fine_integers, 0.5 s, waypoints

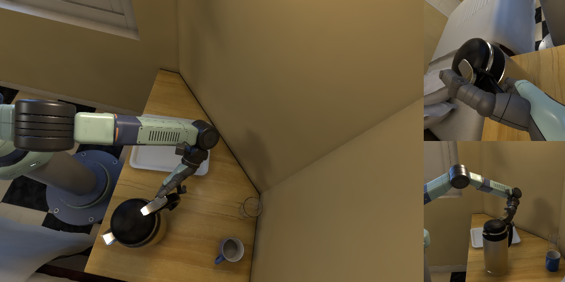R 529 377 246, 89 -36 -28, -45 -73 -51, 38, tips 115 30 61, 23 80 105, 5 84 111, -15 114 114, -25 41 61. Camera 613 348 983, -27 30 -92, 55 83 11
52854,37685,24586,-21613,11097,-18131,3785,11475,2954,6085,2269,8036,10500,509,8443,11106,-1457,11403,11396,-2505,4067,6086

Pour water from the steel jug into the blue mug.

53635,38981,25329,-20882,11842,-16887,3767,11469,3009,6067,2266,8041,10494,512,8449,11100,-1469,12205,11283,-2377,3720,5542
